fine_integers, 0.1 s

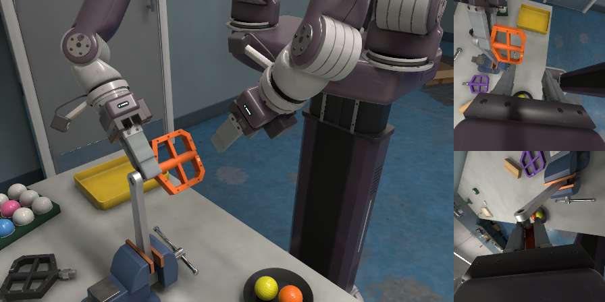R 528 20 255, -3 65 -76, -20 -75 -63, 22. L 413 103 314, 0 -64 -77, -100 0 0, 55. Base. Camera 816 496 614, -60 -62 -51, -72 69 1
52791,1967,25470,-24298,2288,1230,2236,41312,10262,31371,18200,-18138,6583,5534,0,0,0

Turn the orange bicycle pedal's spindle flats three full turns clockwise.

52896,1926,25438,-20478,2549,1677,0,41283,10373,31372,18191,-18129,6608,5534,-8,15,-2
